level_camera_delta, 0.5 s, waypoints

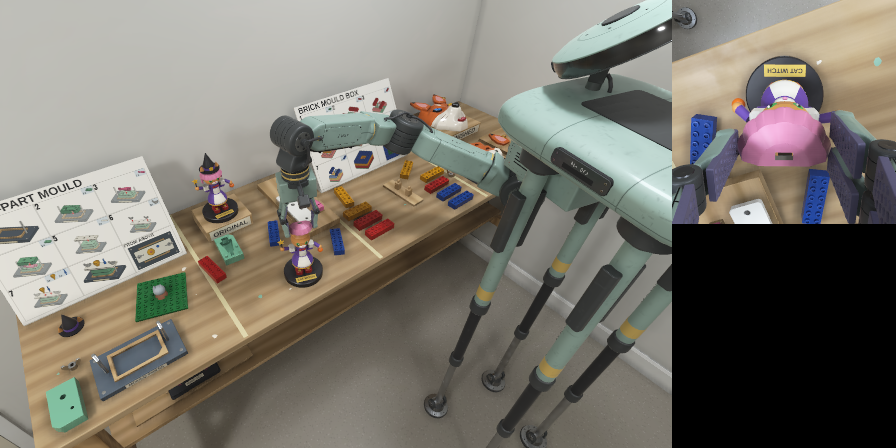R -93 647 714, 0 100 0, -95 0 -30, 60. Base. Camera 840, 0 67 74, 100 1 0

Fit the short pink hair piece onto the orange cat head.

R498512501500498500494 B500500500
